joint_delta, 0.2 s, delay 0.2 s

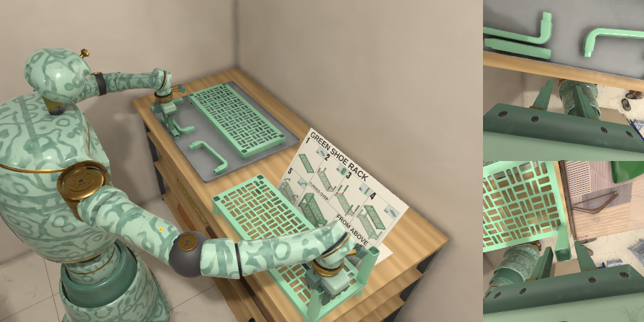R joints 104 70 -91 47 127 -114 14, 466 -663 987, 1 1 -100, 1 -100 -1, 42. L joints 65 50 -55 112 119 -130 97, 462 254 912, 1 0 -100, -5 -100 0, 40. Torso joints 291. Base. Camera 82 -936 1825, 38 63 -68, 85 -53 -1

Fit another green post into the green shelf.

R539493509492514436533500 L469531535451471520405500
